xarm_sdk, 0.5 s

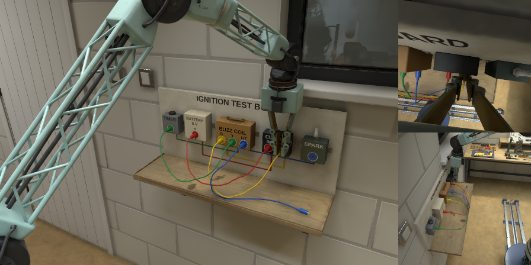R 859 -356 184, 9 0 -100, 0 -100 0, 13. Camera -186 -646 706, 79 47 -39, 50 -86 -3
arm.set_servo_cartesian([859.2, -355.9, 183.7, 179.8, -5.1, -0.1])
arm.set_gripper_position(64)

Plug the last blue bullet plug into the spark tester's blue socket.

arm.set_servo_cartesian([856.0, -356.8, 188.8, 179.7, -5.1, -0.1])
arm.set_gripper_position(114)
